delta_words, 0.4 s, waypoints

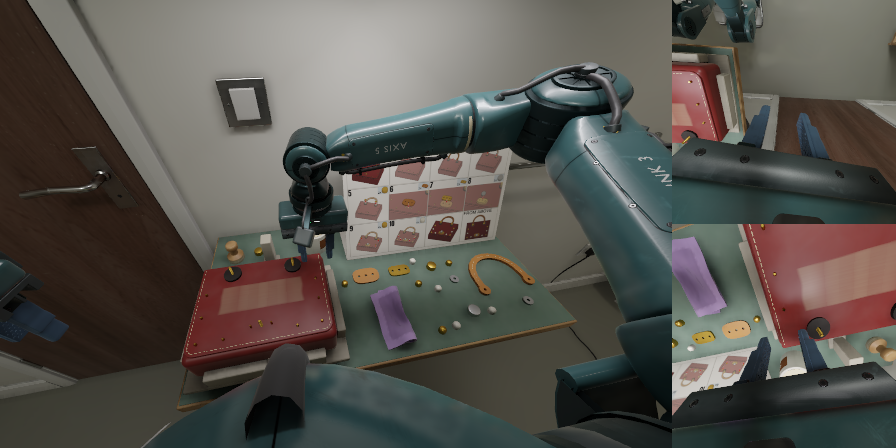R -39 361 302, 0 100 0, -98 0 -18, 39. L -393 309 129, -1 100 1, -100 -1 -2, 39. Base. Head -10 43. Camera 482, 0 68 73, 100 0 0

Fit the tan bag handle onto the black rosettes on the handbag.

R right 142 down 34 away 8 cw 2 close 9 L right 0 B500500500
